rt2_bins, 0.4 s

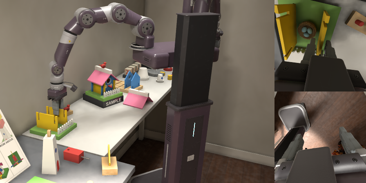R 191 -435 295, 1 -1 -100, 0 -100 1, 94. L 103 634 87, 0 0 -100, 62 -78 0, 26. Base. Camera -1333 1049 734, 80 -49 -34, -51 -86 4

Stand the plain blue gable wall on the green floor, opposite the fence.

0 128 128 128 128 128 128 0 129 126 174 128 128 128 185 128 128 128
